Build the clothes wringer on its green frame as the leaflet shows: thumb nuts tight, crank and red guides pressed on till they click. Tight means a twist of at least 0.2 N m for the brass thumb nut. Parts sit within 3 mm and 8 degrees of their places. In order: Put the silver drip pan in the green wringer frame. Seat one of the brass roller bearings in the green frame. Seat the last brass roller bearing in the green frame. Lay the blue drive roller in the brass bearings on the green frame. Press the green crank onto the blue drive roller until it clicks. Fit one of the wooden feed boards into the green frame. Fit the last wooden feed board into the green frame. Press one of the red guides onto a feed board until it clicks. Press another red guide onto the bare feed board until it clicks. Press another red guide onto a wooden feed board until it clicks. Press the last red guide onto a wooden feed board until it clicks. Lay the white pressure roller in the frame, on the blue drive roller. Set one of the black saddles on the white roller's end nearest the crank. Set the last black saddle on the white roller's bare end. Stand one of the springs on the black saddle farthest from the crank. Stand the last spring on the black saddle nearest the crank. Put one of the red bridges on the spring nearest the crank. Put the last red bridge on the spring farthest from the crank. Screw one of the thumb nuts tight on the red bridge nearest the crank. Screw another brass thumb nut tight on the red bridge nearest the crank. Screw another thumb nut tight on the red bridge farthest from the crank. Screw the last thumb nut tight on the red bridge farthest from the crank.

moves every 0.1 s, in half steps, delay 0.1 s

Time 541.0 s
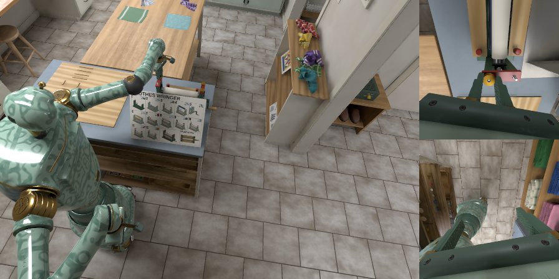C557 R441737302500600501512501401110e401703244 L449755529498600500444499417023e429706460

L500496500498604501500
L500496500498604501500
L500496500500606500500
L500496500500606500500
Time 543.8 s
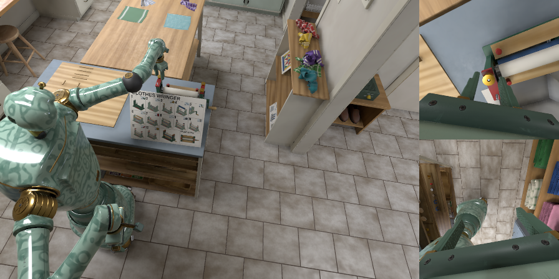C557 R441737302500600501512501401110e401703244 L449755529498600500580502440040e428701460

L500498500502392499500
L500498500502394499500
L499500498502394499500
L500500500502394499500
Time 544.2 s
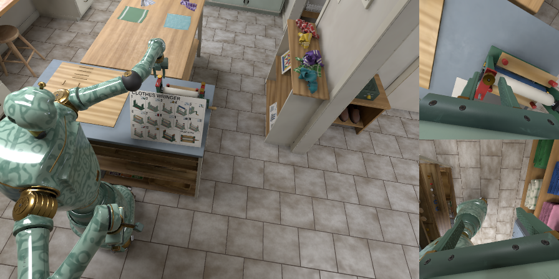C557 R441737302500600501512501401110e401703244 L449755529498600500597502524040e427698460

L500498500503394501500
L498498501503400501500
L500500500502436499500
hold
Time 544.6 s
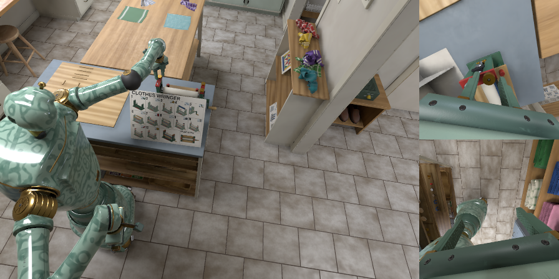C557 R441737302500600501512501401110e401703244 L449755529498600500561501579040e427697461

hold
hold
L497498499500522500460
L497498499498558501500
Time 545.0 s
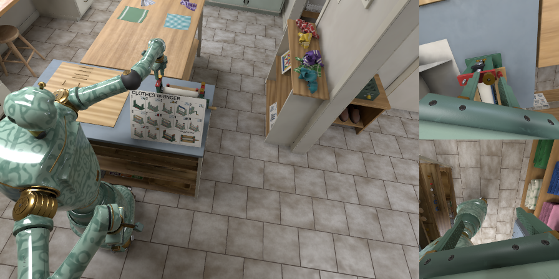C557 R441737302500600501512501401110e401703244 L449755529498600500553501585040e427697461

L500498500498584501500
L500498500498594501500
L500498500498596501500
L500498500497596499500
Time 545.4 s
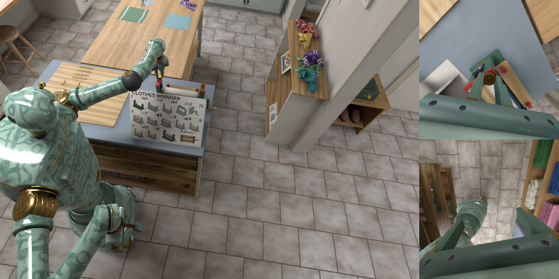C557 R441737302500600501512501401110e401703244 L449755529498600501593502538023e428699460

L500498500498596501500
L500498500498596501500
L500498500498596501500
L500498500498594501500
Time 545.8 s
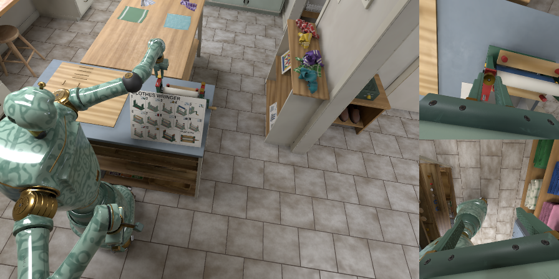C557 R441737302500600501512501401110e401703244 L449755529498600500597502477023e428701460

L500498500498582501500
L500498500499564498500
L500498500499548498500
L500498500500542500500
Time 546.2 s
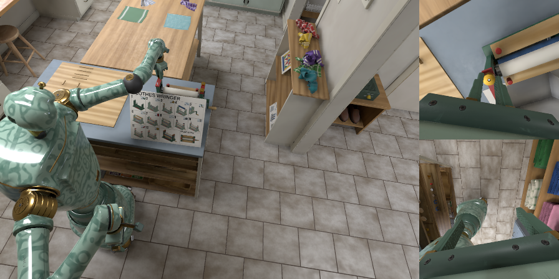C557 R441737302500600501512501401110e401703244 L448755529499600500564501424023e429703460

L500498500498542501500
L500498500498542501500
L500498500500542500500
L500498500500542500500
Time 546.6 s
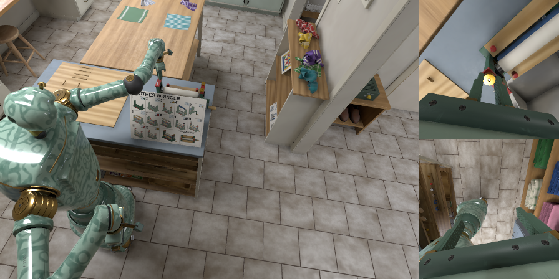C557 R441737302500600501512501401110e401703244 L448755529498600500542501409023e429704460

L500498500500536500500
L500498500500494500500
L500498500500482500500
hold
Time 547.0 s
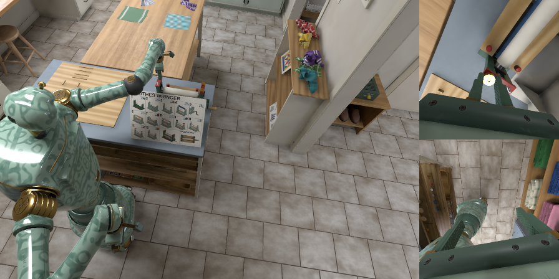C557 R441737302500600501512501401110e401703244 L449755529498600500526501404023e429705460

hold
hold
L497498499500498500517
hold
hold
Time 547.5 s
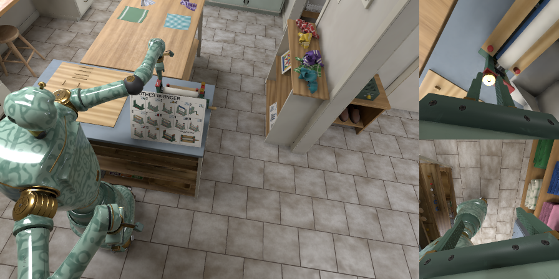C557 R441737302500600501512501401110e401703244 L448755529498600500530501405039e429705460

L500500500
L498498501
L490476503500498500500
L478452505500496500500
L441458516500490500500
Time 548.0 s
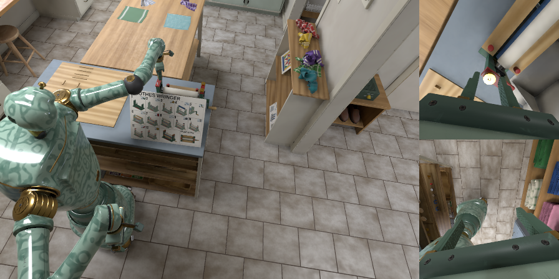C557 R441738302500600501512501401110e401703244 L448753529498600500531501405039e428704460

L403484527500484500500
L383510536500480500500
L379524536500480500500
L378530532500482500500
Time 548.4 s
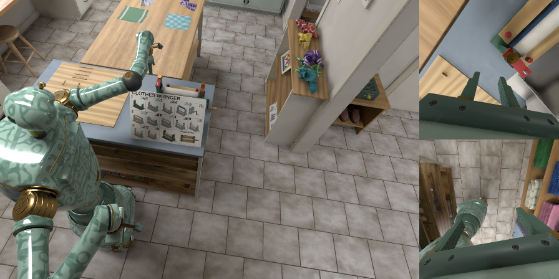C557 R441737302500600501512501401110e401703244 L427749536499600500542501409039e426703465

L377530530500482500500
L377530525500480500500
L375532522501480502500
L377532516501482502500
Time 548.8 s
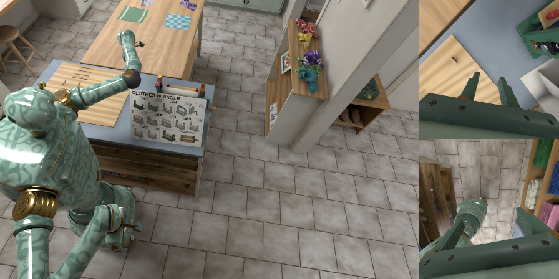C557 R441737302500600501512501401110e401703244 L402756542500600500554500416039e422708475

L377532512500482500500
L377530507500482500500
L374532502501480502500
L376532499501480502500
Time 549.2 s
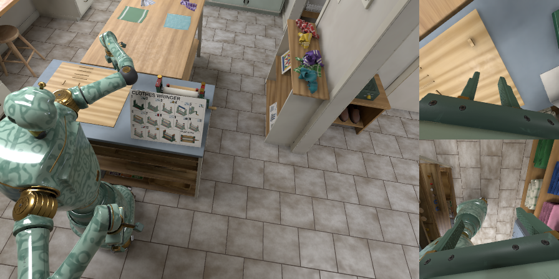C557 R441737302500600501512501401110e401703244 L379762545500600500564500423039e416712484

L376530494501482502500
L376530490500482500500
L376530485500480500500
L377532478500480500500
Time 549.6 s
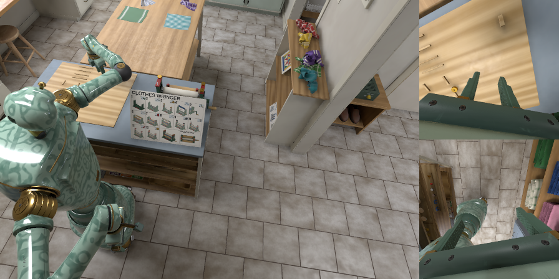C557 R441737302500600501512501401110e401703244 L349770544500600500575500434039e402718498

L379532474501482502500
L381534473501482502500
L384536474500482500500
L402540478500484500500
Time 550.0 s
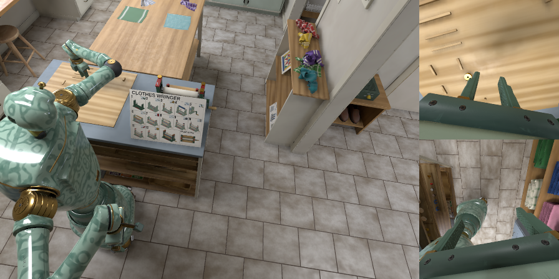C557 R441737302500600501512501401110e401703244 L323777538500600500584500445039e385722507

L425540484501486502500
L454536491501490502500
L476528493
L490516499498498501500
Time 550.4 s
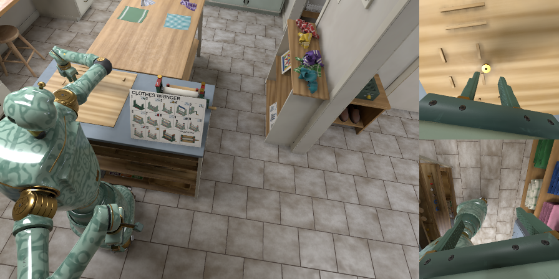C557 R441737302500600501512501401110e401703244 L309785536501600501588500453039e376723510

hold
hold
L502500499
hold
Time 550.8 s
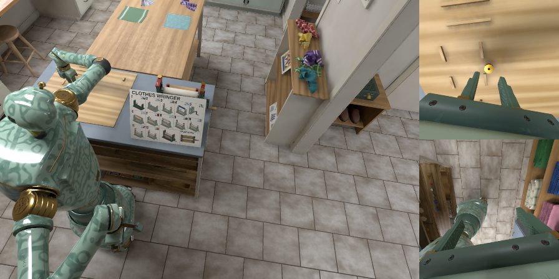C557 R441737302500600501512501401110e401703244 L308787535500600500589500453039e375724510

hold
hold
L502500499
hold
hold
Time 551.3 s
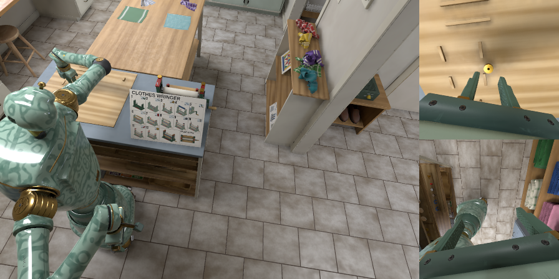C557 R441737302500600501512501401110e401703244 L309787535500600500588500453039e375724510

L499500498
hold
L498506501
L497518504
L497530504
L497542504
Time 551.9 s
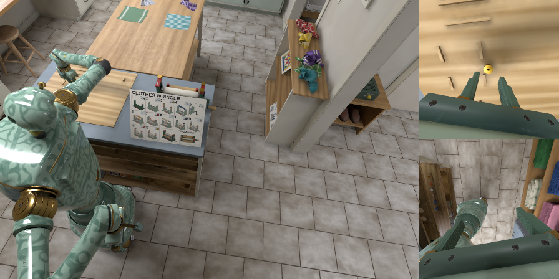C557 R441737302500600501512501401110e401703244 L308790536500600500588500453039e375725510

L498544501
L500536500
L500524500501500502500
L500516500
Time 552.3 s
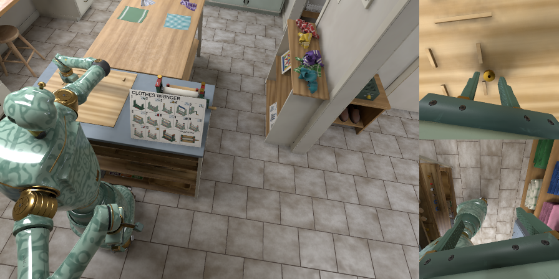C557 R441737302500600501512501401110e401703244 L308797536501600500589499453039e373727510

L500508500
hold
L499500498
hold
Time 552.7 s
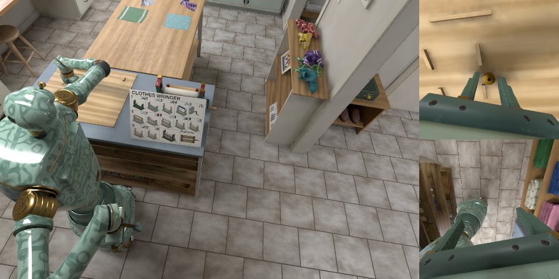C557 R441737302500600501512501401110e401703244 L308800536500600500589500454039e373728510

L500500500
L500500500500500500460
hold
hold
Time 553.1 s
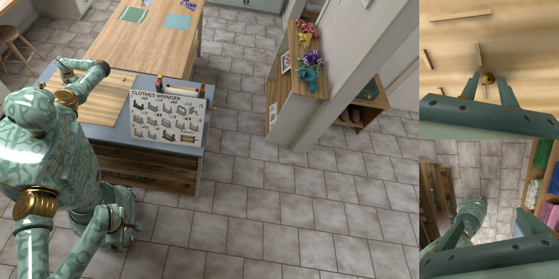C557 R441737302500600501512501401110e401703244 L308800536500600500589500454038e373728510

hold
L500484500
L503456501502502499500
L517428502502508499500
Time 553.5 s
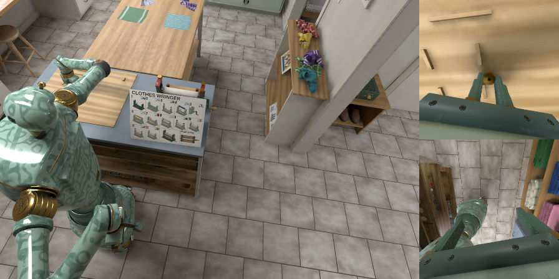C557 R441737302500600501512501401110e401703244 L308799536500600500589500454023e374727510

L545408503499518498500
L572406507499528498500
L592414510499534498500
L603426510499538498500
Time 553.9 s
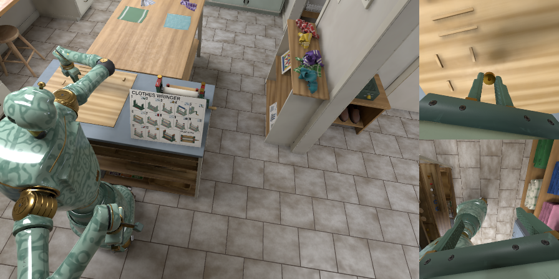C557 R441737302500600501512501401110e401703244 L317781537500600501582501443023e383723508

L609436509499542498500
L616442508499546498500
L618448504500548500500
L621454501500552500500
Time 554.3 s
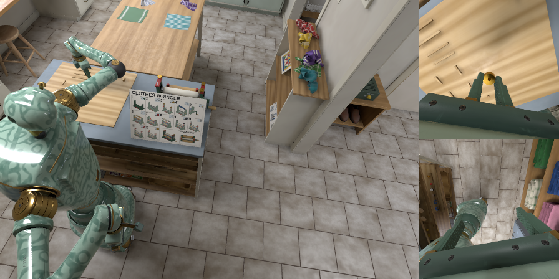C557 R441737302500600501512501401110e401703244 L339767538500600501562501421023e400718499

L622460495499556498500e567490439
L624466490499562498500
L625472483499566498500
L623478479499568498500
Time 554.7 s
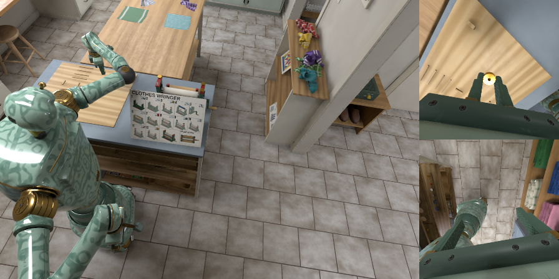C557 R441738302500600501512501401110e401703244 L365758537499600501526501403023e415716486

L616484476500570500500
L611486474500570500500
L607484474497570499500
L600482475497570499500
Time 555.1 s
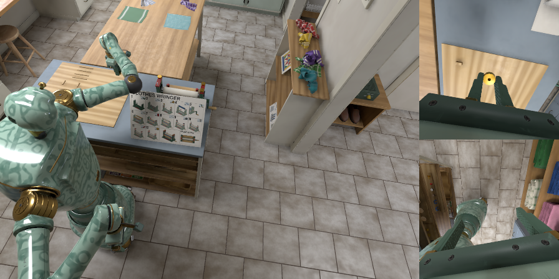C557 R441737302500600501512501401110e401703244 L393754531499600501470501405023e426715468

L599482476499570498500
L596482475500568500500
L593480475500568500500
L591480476499570498500
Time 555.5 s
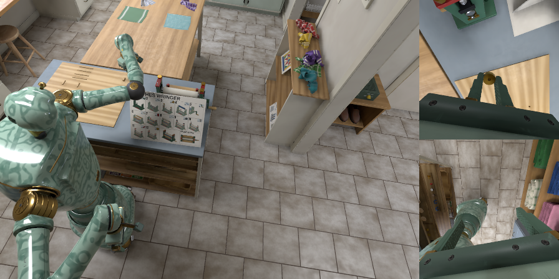C557 R441737302500600501512501401110e401703244 L413750526499600500427500431023e430714457

L590478477499570498500
L589478475499568498500
L590482474502568499500
L585490477502562499500
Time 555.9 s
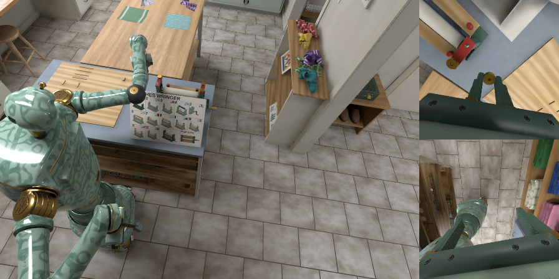C557 R441737302500600501512501401110e401703244 L430746521500600500405500470023e431712452

L569502481499552498500
L548510488499538498500
L527518495499524498500
L512516496500512500500
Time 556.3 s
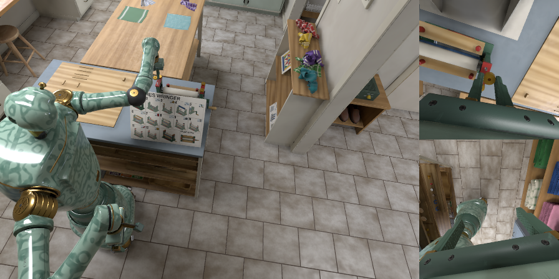C557 R441737302500600501512501401110e401703244 L445746517500600500400500509023e432713449

hold
hold
L498498501
hold
Le500490500
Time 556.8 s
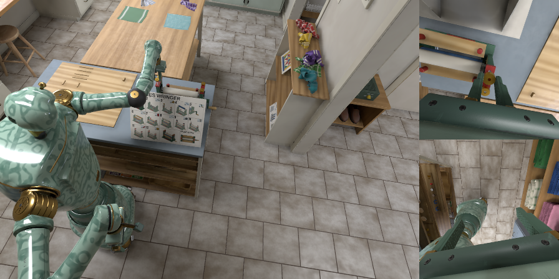C557 R441737302500600501512501401110e401703244 L447748516500600500401500514023e432714449

Le500472491
Le500454487
L497500499e499446489
Le495438491
